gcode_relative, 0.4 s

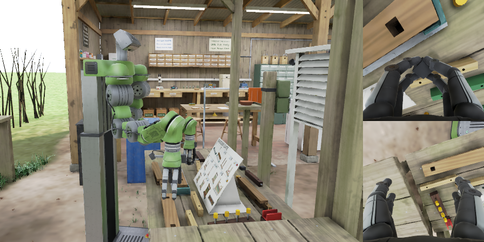R 415 -583 914, 0 0 -100, 0 100 0, 126, tips 18 -74 147, 18 74 147, -18 74 147, -18 -74 147. L 408 179 769, 1 -1 -100, 28 96 -1, 3, tips 20 7 145, 18 -12 146, -18 -12 146, -18 10 145. Base. Camera 577 -1621 1364, -12 98 -18, 99 13 1

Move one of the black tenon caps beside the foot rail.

T2 G91 G1 X-23.5 Y92.7 Z-6.1 A0.1 B0.1 C16.0 S0.0
T2 M100 (index) 0.0 0.2 0.9
